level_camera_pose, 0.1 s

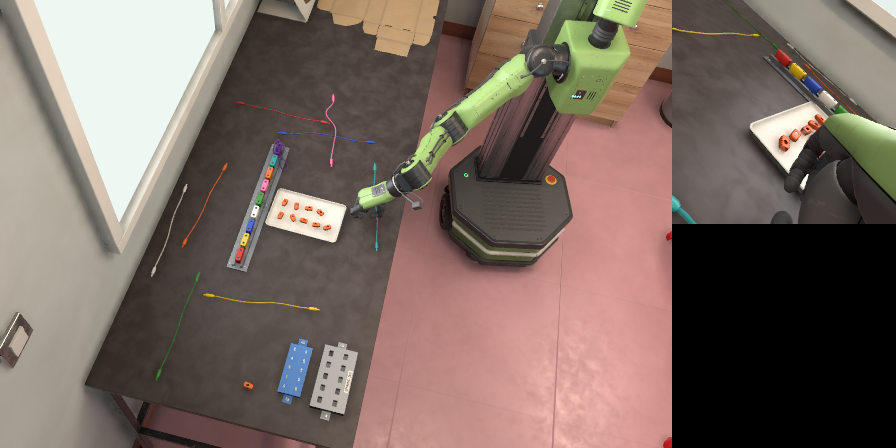R 210 1631 1061, -12 99 -1, -98 -12 -13, 10, tips 17 29 106, 18 64 108, 7 43 75, -10 40 66. Base. Camera 1669, 6 84 53, 100 -7 0
R553908515488599499402488487010t500500500i500500500m500500500r500500500 B500500500

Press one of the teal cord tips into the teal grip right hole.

R557909507494599487400493494010
